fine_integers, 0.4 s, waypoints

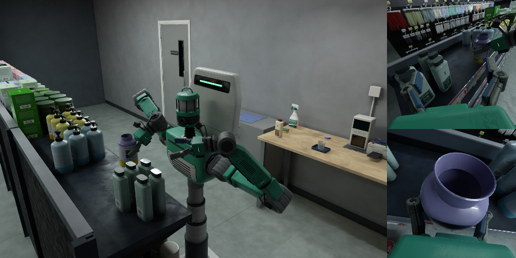R 484 117 553, 86 5 -50, 6 -100 0, 84. L 393 393 646, 75 -65 -14, -64 -76 7, 116. Base. Camera 924 1295 1109, -54 -77 -34, -81 58 -1
48361,11652,55301,-26957,-772,-15529,8365,39281,39267,64572,19468,-6407,16514,11600,0,0,0

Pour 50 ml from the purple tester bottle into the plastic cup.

46428,11577,55409,-26964,-785,-15549,7367,39256,39280,64580,19476,-6409,16517,11600,-6,3,0
